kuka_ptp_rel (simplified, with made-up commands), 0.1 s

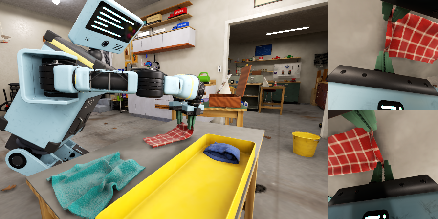R joints 120 13 -92 59 95 -85 -67, 627 -78 58, -9 10 -99, 92 39 -4, 8. L joints 116 12 -85 73 84 -84 -5, 586 7 65, 1 -13 -99, -92 -39 4, 2. Torso joints 295. Base. Camera 395 -864 302, 11 98 -18, 99 -12 -2

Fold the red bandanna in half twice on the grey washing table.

R: PTP_REL {A1 -0.68, A2 -0.10, A3 -0.07, A4 -0.40, A5 -0.41, A6 0.52, A7 -0.32}
R: GRIP(4.1)
L: PTP_REL {A1 -0.54, A2 -0.27, A3 -0.15, A4 -0.60, A5 -0.41, A6 0.44, A7 -0.33}
L: GRIP(2.4)
